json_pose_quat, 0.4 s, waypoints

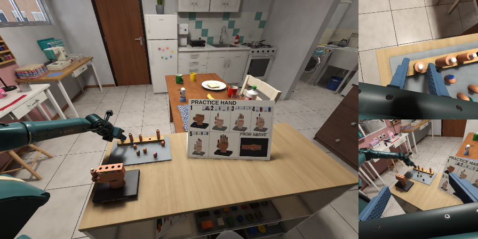R 299 -150 516, 42 84 -35, 90 -43 3, 110. L 533 500 64, 51 4 -86, 6 -100 -1, 34. Base. Camera 112 27 584, 77 25 -59, 31 -95 0
{"right": {"position": [0.299, -0.150, 0.516], "rotation": [0.292, -0.691, -0.444, -0.490], "gripper": 0.110}, "left": {"position": [0.533, 0.500, 0.064], "rotation": [0.013, -0.963, -0.030, -0.268], "gripper": 0.034}, "base": [0.000, 0.000, 0.000]}

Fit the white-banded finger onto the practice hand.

{"left": {"position": [0.534, 0.500, 0.060], "rotation": [0.013, -0.963, -0.031, -0.267], "gripper": 0.000}}
